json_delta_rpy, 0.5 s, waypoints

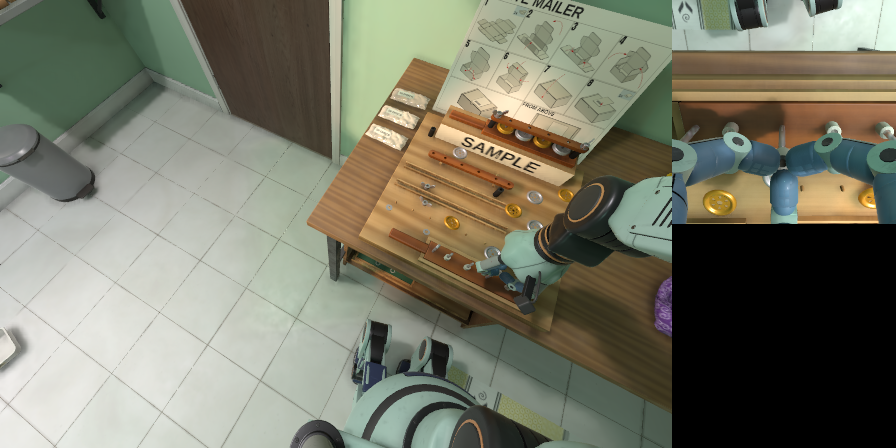R 258 -37 87, 0 0 -100, 67 75 0, 6, tips 0 -12 132, 9 5 133, -10 6 133. Base. Camera 37 227 615, 39 12 -91, 29 -96 0

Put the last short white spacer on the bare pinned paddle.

{"arm": {"position": {"x": 0.7, "y": -1.4, "z": -4.7}, "rotation": {"roll": -0.2, "pitch": 0.2, "yaw": 0.0}, "grip": 0.00, "thumb": {"thumb_x": 0.0, "thumb_y": 3.4, "thumb_z": -2.1}, "index": {"index_x": -4.5, "index_y": -2.8, "index_z": -3.4}, "middle": {"middle_x": 4.8, "middle_y": -2.7, "middle_z": -3.6}}}
